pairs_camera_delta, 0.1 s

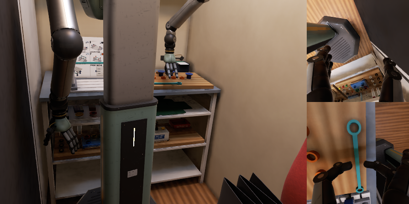R 98 -171 1660, -3 97 26, 25 26 -93, 25, tips 0 -22 129, 23 102 129, 0 21 130, -23 101 131. L -429 202 1175, -8 94 34, -97 -15 18, 126, tips 0 76 145, 23 -74 147, 0 -74 147, -23 -74 147. Base. Camera 1301, 6 -93 -35

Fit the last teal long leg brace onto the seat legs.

R: position x=+0 y=+4 z=+1 rotation rx=+0.2 ry=+0.0 rz=+0.0 grip=+1 thumb thumb_x=+0 thumb_y=+0 thumb_z=+0 index index_x=+0 index_y=+0 index_z=+0 middle middle_x=+0 middle_y=+0 middle_z=+0 ring ring_x=+0 ring_y=+2 ring_z=-2 | L: position x=+0 y=+0 z=+0 rotation rx=+0.0 ry=+0.0 rz=-0.1 | base forward=+0 left=+0 turn_left=+0.0
